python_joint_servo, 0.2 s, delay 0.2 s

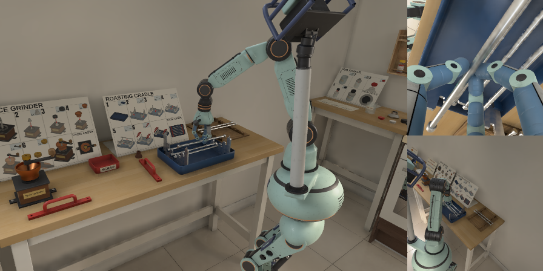R joints -24 11 112 -4 50 47, 381 173 1022, 0 0 -100, 94 -34 0, 6, tips 0 -16 147, 5 5 145, -8 6 144. Torso joints 281. Base. Camera -305 1291 1604, 48 -79 -39, -84 -54 6
arm.servo_j([-0.426, 0.199, 1.961, -0.071, 0.864, 0.817])
arm.gripper.move(0.006)
arm.move_thumb(0.000, -0.016, 0.147)
arm.move_index(0.005, 0.005, 0.145)
arm.move_middle(-0.008, 0.006, 0.144)
torso.move(0.281)
base.move(0.000, 0.000, 0.000)

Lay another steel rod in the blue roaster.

arm.servo_j([-0.424, 0.229, 1.971, -0.079, 0.832, 0.813])
arm.gripper.move(0.000)
arm.move_thumb(0.000, -0.008, 0.143)
arm.move_index(0.000, 0.000, 0.141)
arm.move_middle(-0.004, 0.002, 0.141)
